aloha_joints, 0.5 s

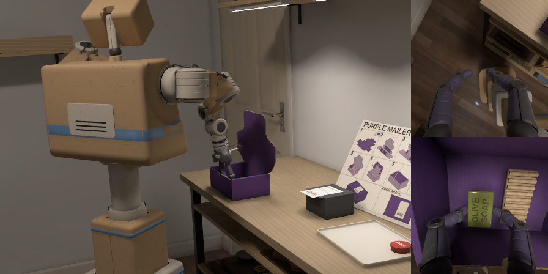R joints 85 -10 -126 51 -60 7 -77, 473 -109 861, 14 -10 -98, -59 -81 0, 40, tips 0 -28 145, 0 29 146. L joints 113 29 -116 143 -73 -19 -70, 330 227 1015, 35 0 -94, -1 -100 0, 24, tips 0 21 146, 0 -20 147. Torso joints 585. Base. Camera -1285 -1198 1458, 81 55 -19, 55 -83 -6
[1.965, 0.500, -2.027, 2.490, -1.271, -0.331, -1.216, 0.19, 0.000, 0.021, 0.146, 0.000, -0.020, 0.147, 1.482, -0.168, -2.206, 0.898, -1.049, 0.118, -1.340, 0.32, 0.000, -0.028, 0.145, 0.000, 0.029, 0.146, 0.585, 0.000, 0.000, 0.000]

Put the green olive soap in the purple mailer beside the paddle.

[1.965, 0.500, -2.027, 2.490, -1.271, -0.331, -1.216, 0.19, 0.000, 0.020, 0.146, 0.000, -0.020, 0.147, 1.482, -0.156, -2.204, 0.913, -1.045, 0.109, -1.338, 0.20, 0.000, -0.016, 0.142, 0.000, 0.012, 0.142, 0.585, 0.000, 0.000, 0.000]
